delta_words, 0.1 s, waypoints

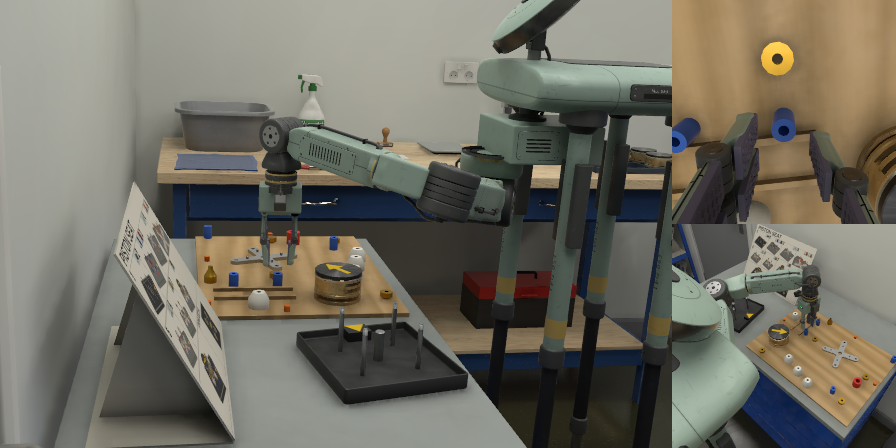R -92 486 1590, 0 100 0, 100 0 5, 35. Base. Camera 1415, 1 25 97, 100 -5 0

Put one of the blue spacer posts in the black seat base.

R down 7 B500500500
